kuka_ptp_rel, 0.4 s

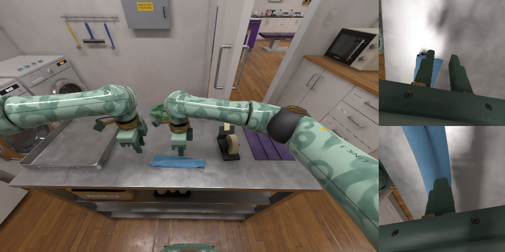R joints 88 5 -88 83 124 -113 25, 443 33 47, -15 -1 -99, 99 -2 -15, 0. L joints 98 45 -95 113 120 -103 10, 449 188 78, 0 0 -100, 100 1 0, 24. Torso joints 299. Base. Head 0 45. Camera 163 0 477, 71 0 -71, 0 -100 0

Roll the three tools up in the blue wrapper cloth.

R: PTP_REL {A1 -1.03, A2 -4.47, A3 0.15, A4 -7.18, A5 1.73, A6 -0.20, A7 -2.09}
L: PTP_REL {A1 0.55, A2 3.23, A3 0.10, A4 0.49, A5 1.35, A6 -1.18, A7 -2.24}
